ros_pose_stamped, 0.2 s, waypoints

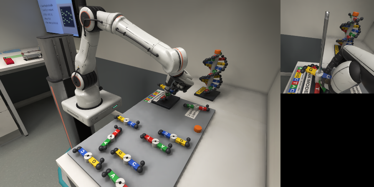R 527 220 1002, -40 17 -90, 33 94 3, 4, tips 22 49 176, 23 84 178, 10 64 89, -14 61 80, -31 59 72. Base. Camera 819 -453 1373, -52 70 -48, 80 59 -1
pose: {position: {x: 0.5275, y: 0.2204, z: 1.0016}, orientation: {x: -0.159, y: -0.962, z: -0.052, w: 0.215}}
gripper: {position: 0.0035}
thumb: {thumb_x: 0.0220, thumb_y: 0.0494, thumb_z: 0.1762}
index: {index_x: 0.0225, index_y: 0.0841, index_z: 0.1779}
middle: {middle_x: 0.0096, middle_y: 0.0644, middle_z: 0.0888}
ring: {ring_x: -0.0142, ring_y: 0.0611, ring_z: 0.0796}
little: {little_x: -0.0309, little_y: 0.0591, little_z: 0.0724}
base: {forward: 0.0000, left: 0.0000, turn_left: 0.000}

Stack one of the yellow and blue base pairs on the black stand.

pose: {position: {x: 0.5278, y: 0.2204, z: 1.0015}, orientation: {x: -0.158, y: -0.962, z: -0.051, w: 0.215}}
gripper: {position: 0.0000}
thumb: {thumb_x: 0.0220, thumb_y: 0.0544, thumb_z: 0.1752}
index: {index_x: 0.0235, index_y: 0.0781, index_z: 0.1759}
middle: {middle_x: 0.0096, middle_y: 0.0644, middle_z: 0.0886}
ring: {ring_x: -0.0143, ring_y: 0.0613, ring_z: 0.0795}
little: {little_x: -0.0301, little_y: 0.0584, little_z: 0.0725}
base: {forward: -0.0001, left: -0.0001, turn_left: 0.000}
